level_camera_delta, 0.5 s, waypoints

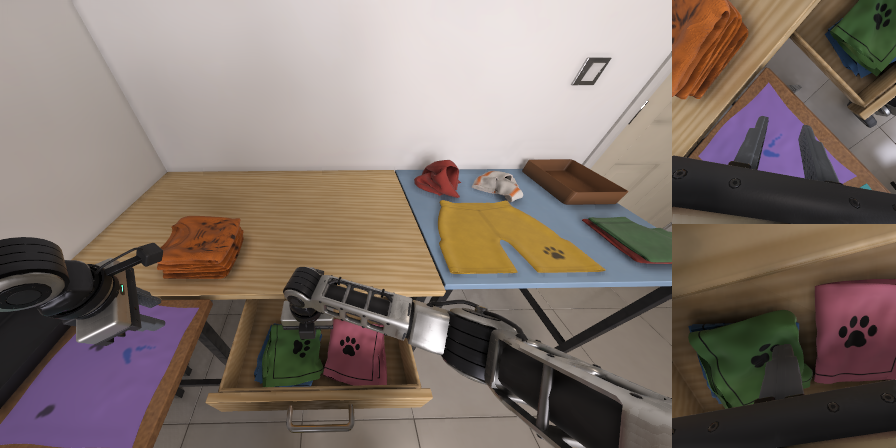R -62 583 237, 0 100 0, 100 0 1, 0. L -339 401 198, 0 96 27, 52 23 -82, 36. Base. Head 0 42. Camera 1328, 0 67 74, 100 0 0

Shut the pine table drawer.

R523431461500500500501 B500500500 E500500
